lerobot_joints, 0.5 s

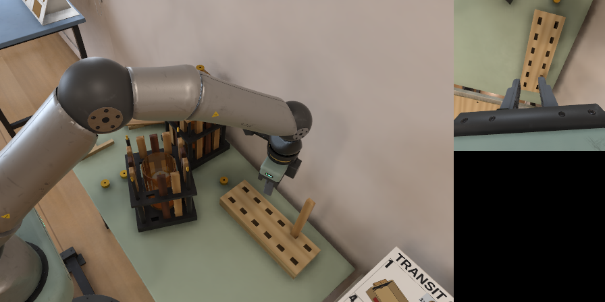R joints 15 41 -1 80 1 59 52, 621 -169 284, -1 0 -100, 93 36 -1, 30. Torso joints 592. Base. Camera 214 -436 985, 42 46 -78, 78 -62 6
{"j1.pos": 15.5, "j2.pos": 41.4, "j3.pos": -1.1, "j4.pos": 79.9, "j5.pos": 0.6, "j6.pos": 59.2, "j7.pos": 52.0, "grip.pos": 27, "t1.pos": 592.2, "forward.pos": 0.0, "left.pos": 0.0, "turn_left.pos": 0.0}

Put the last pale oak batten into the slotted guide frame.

{"j1.pos": 18.4, "j2.pos": 58.0, "j3.pos": -5.1, "j4.pos": 50.5, "j5.pos": 4.4, "j6.pos": 71.8, "j7.pos": 63.3, "grip.pos": 27, "t1.pos": 592.3, "forward.pos": 0.0, "left.pos": 0.1, "turn_left.pos": 0.0}
